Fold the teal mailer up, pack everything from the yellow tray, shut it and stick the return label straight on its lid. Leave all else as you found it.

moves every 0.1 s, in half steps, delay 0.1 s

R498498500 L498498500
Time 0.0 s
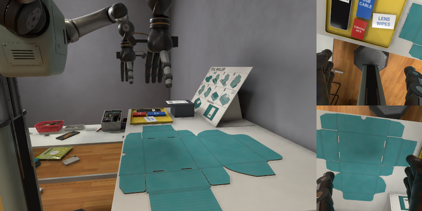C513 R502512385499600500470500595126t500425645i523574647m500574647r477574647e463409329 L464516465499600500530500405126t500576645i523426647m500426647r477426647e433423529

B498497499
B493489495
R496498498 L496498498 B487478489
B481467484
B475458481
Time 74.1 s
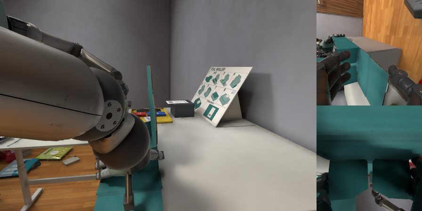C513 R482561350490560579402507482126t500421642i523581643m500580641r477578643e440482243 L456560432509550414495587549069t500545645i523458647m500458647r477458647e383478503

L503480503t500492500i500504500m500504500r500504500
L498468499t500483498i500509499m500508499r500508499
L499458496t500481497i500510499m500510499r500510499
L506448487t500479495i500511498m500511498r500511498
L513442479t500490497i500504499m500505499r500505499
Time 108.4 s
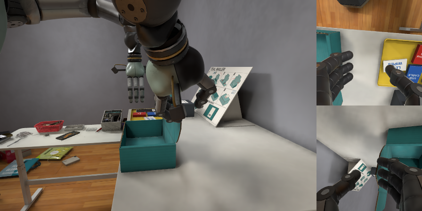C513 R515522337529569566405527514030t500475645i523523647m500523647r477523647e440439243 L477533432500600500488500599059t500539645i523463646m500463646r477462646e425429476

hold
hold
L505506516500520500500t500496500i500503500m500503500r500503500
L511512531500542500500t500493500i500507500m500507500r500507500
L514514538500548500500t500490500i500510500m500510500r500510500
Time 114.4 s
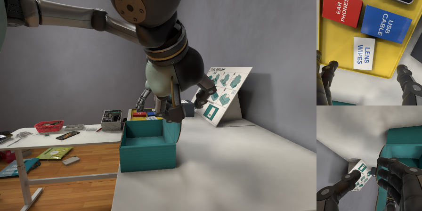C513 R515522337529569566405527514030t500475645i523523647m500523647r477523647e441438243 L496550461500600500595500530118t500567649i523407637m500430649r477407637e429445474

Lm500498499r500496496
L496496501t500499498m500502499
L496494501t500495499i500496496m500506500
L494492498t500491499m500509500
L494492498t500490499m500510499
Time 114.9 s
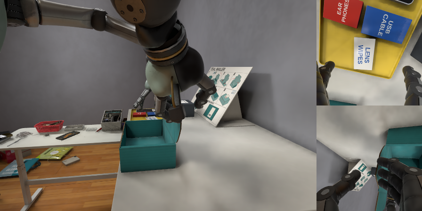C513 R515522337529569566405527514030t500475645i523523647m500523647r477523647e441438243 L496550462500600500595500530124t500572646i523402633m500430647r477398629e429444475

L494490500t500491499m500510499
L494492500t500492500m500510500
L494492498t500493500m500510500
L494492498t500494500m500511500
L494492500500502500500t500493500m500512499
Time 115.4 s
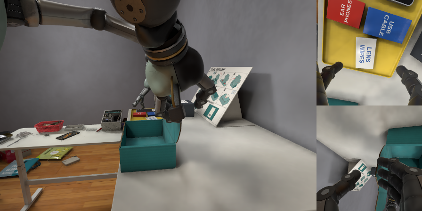C513 R515522337529569566405527514030t500475645i523523647m500523647r477523647e441438243 L495548461500600500595500530099t500560645i523402633m500444647r477398629e428443476

L494494500t500493500m500511495
L494494500t500492500m500505499
Lt500492500m500504496
L494498500t500491497
L494502498t500494496m500501500
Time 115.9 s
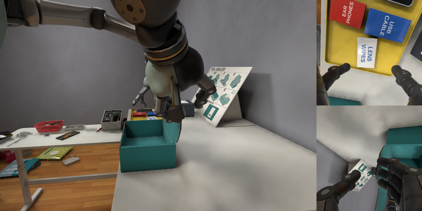C513 R515522337529569566405527514030t500475645i523523647m500523647r477523647e441438243 L494547461500600500596500529074t500550645i523402633m500458644r477398629e428442476

L496502499t500496500i500497497m500511497r500502502
L498504499t500499499i500495496m500500499r500499500
Lt500497499m500501500
L498502501t500489498i500497498m500508499r500503503
L498502501t500500499i500497497m500497500r500501500
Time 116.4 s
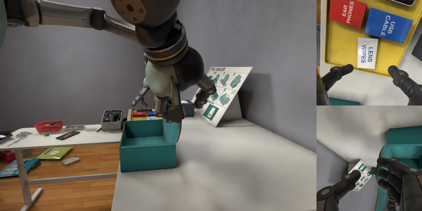C513 R515522337529569566405527514030t500475645i523523647m500523647r477523647e440438243 L494548461500600500596500529062t500543643i523400632m500463641r477397629e428443476

L496504499t500501497r500499499
L496502499
L498502499r500496496
Lr500497497
L498502499r500497497
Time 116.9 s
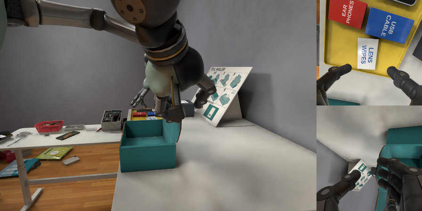C513 R515522337529569566405527514030t500475645i523523647m500523647r477523647e440438243 L493549461500600500596500529063t500541640i523398629m500461641r477399631e428444476

hold
hold
hold
L496528499
L496558499
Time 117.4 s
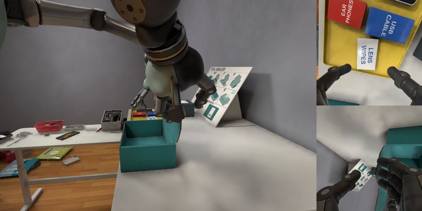C513 R515522337529569566405527514030t500475645i523523647m500523647r477523647e440438243 L494550461500600500596500529063t500542639i523397629m500461641r477400631e428444476

L494566500
L498550499
L496538499
L496528499t500498498m500501498r500498498
L496520499t500495493m500505493
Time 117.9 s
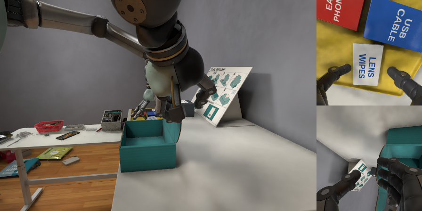C513 R515522337529569566405527514030t500475645i523523647m500523647r477523647e441438243 L493564461500600500596500529063t500542639i523397629m500461641r477400631e430452474

L498514499t500493492m500506492
L498514501t500491491
L496510501t500492494m500504495r500497497
Lt500495497m500504497
Lt500500503m500501500
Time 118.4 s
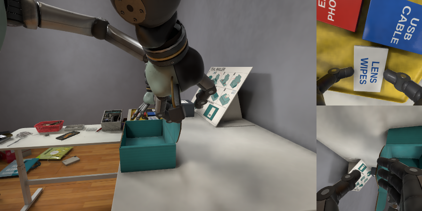C513 R515522337529569566405527514030t500475645i523523647m500523647r477523647e441438243 L493567461500600500596500529048t500532629i523397629m500467632r477401632e430455473

L498500499t500505508i500503502m500504500r500498498
Lt500504508i500506505m500506500r500502501
Lt500502505i500506505m500508497r500504503
L498496499t500499500i500506505m500507497r500504503
L498490501i500506505m500506498r500503502
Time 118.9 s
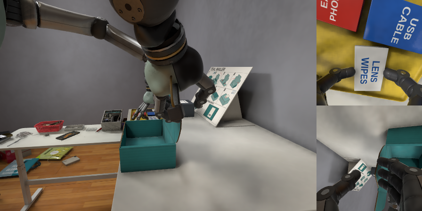C513 R515522337529569566405527514030t500475645i523523647m500523647r477523647e441438243 L493567461501600500596499529046t500534634i523403633m500470631r477405636e430454473

L499484502t500496496i500507505r500502502
L498478499t500496496i500507504m500504500
L498468501500498500500t500496496i500507504r500499499
L498464508500494500500i500507504
L500474515500482500500r500501500
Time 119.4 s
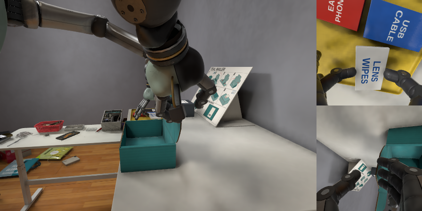C513 R515522337529569566405527514030t500475645i523523647m500523647r477523647e440438243 L493561462500600500595500530045t500533631i523412640m500471631r477409639e429452474

L501488517500470500500i500505503r500503502
L501496517500466500500r500504503e506504495
L501498517500464500500r500505503e506502494
L502496515500464500500r500502501
L502496515500464500500r500499499
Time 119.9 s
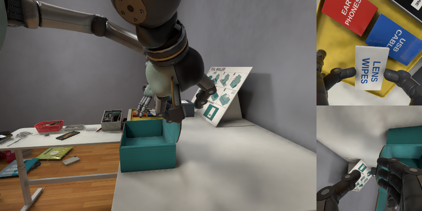C513 R515522337529569566405527514030t500475645i523523647m500523647r477523647e440439243 L494559466500600500583500556045t500533630i523418643m500471631r477414642e429451475

L501498517500464500500r500501500
L500500519500464500500
L500498519500464500500
L501498517500464500500r500503501
L501498517500462500500
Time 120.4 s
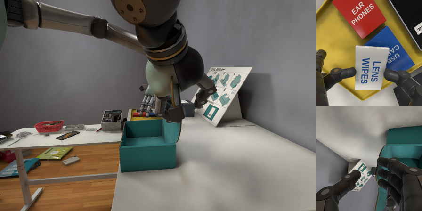C513 R515522337529569566405527514030t500475645i523523647m500523647r477523647e440439243 L495559471500600500559500581045t500533630i523418643m500471631r477416642e428453475

L502498515500464500500
L501498517501464498500
L501498517501464498500
L500498519500464500500
L501498517500464500500
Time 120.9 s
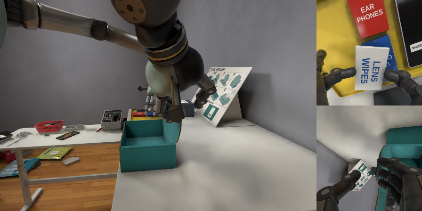C513 R515522337529569566405527514030t500475645i523523647m500523647r477523647e440439243 L496559476500600500528500596045t500533630i523418643m500471631r477418643e428455475

L502500515500464500500
L502500515500464500500
L501502517500464500500
L499506516500466500500
L499516510501478498500
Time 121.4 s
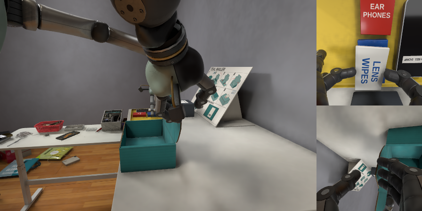C513 R515522337529569566405527514030t500475645i523523647m500523647r477523647e440439243 L497559480500600500498500600045t500533630i523418643m500471631r477418643e429458474

L498526506
L497520503
L498504501500500500500
hold
hold
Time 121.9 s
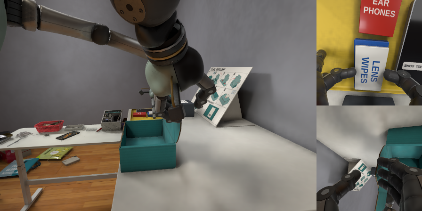C513 R515522337529569566405527514030t500475645i523523647m500523647r477523647e440438243 L498563482500600500488500599044t500533630i523418643m500471631r477418643e430461472

Lt500498499m500503499
L496496499t500499500m500501500
L496492499t500500501m500499500
L498486499t500501501
L496478499t500501502m500498500
L496472499t500505505i500492495m500494504r500492495
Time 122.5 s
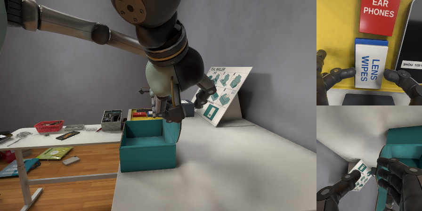C513 R515522337529569566405527514030t500475645i523523647m500523647r477523647e440439243 L498562482500600500488500599045t500533630i523418643m500471631r477418643e430461472

L496464499t500508510i500487492m500491509r500488493
L496458499t500506508i500487491r500488492
L496462501t500502503i500489492r500490494
L496472499t500501500i500492494r500492495
L496482499r500494495
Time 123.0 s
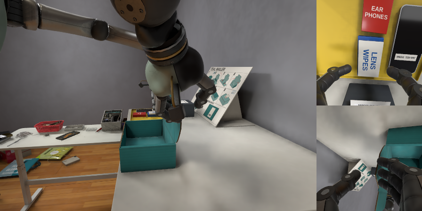C513 R515522337529569566405527514030t500475645i523523647m500523647r477523647e440439243 L498553482500600500488500599061t500540639i523404634m500461639r477403634e428456475

Lt500500499i500496497r500496496
Li500497498r500497497
hold
Lr500496496
hold
Lr500496496
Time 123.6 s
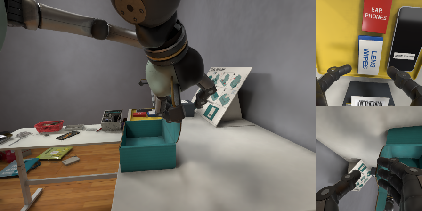C513 R515522337529569566405527514030t500475645i523523647m500523647r477523647e440439243 L498551482500600500488500599061t500540639i523397629m500461640r477401633e428455476

L497498497r500496496
Lr500496496
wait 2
Lt500502501i500501501m500498501r500497497
Lt500511505i500508506m500490505r500504502
Lt500523508i500515511m500479508r500512508
Lt500529506i500523514m500472506r500518510
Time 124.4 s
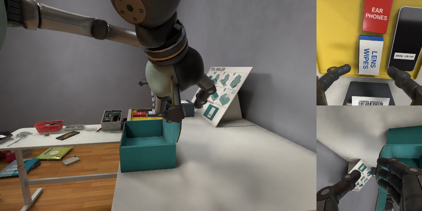C513 R515522337529569566405527514030t500475645i523523647m500523647r477523647e440439243 L498551481500600500488500599067t500543640i523399631m500458641r477404635e428455476

Lt500525503i500521512m500476502r500513507
Li500515507r500506502
Lt500507499m500494499r500499499
Lt500503499
hold
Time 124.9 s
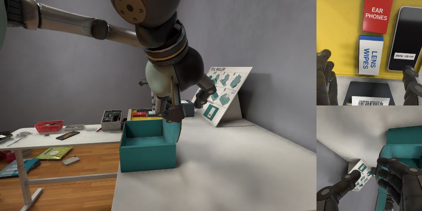C513 R515522337529569566405527514030t500475645i523523647m500523647r477523647e440439243 L498551481500600500488500599126t500574646i523424646m500427647r477426648e428455476

L496496499t500498499i500504500m500504500r500503498
L496490499t500494499i500507500m500507500r500506498
L494486498t500491499i500510500m500510500r500510498
L494484498t500490500i500510500m500510500r500507498
L497484497t500491500i500510500m500510500r500507499e506488494
